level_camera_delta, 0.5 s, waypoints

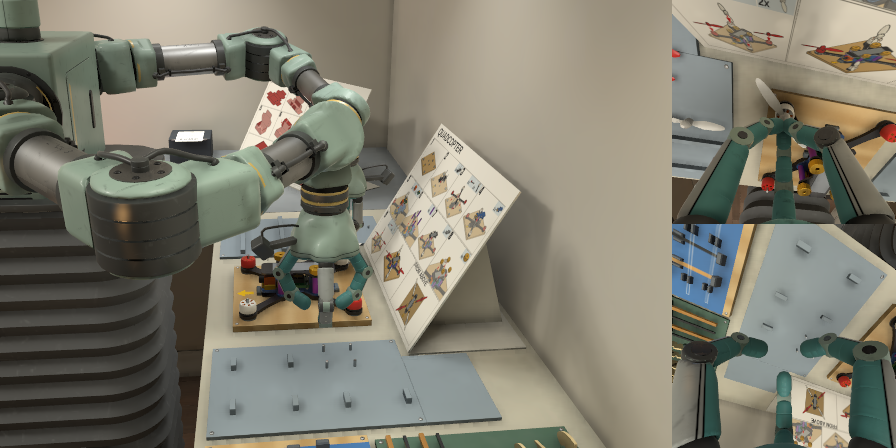R -9 445 804, 0 100 0, -6 0 100, 40, tips 0 -28 133, 24 14 133, -24 14 133. L 18 504 1202, 0 100 0, 75 0 -66, 0, tips 0 6 147, 6 -4 147, -7 -4 147. Base. Camera 572, 1 37 93, 100 -2 0

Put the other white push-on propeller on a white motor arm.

R499500500t500500500i500500500m500500500 L499523500t500493497i491506495m508505495 B500500500
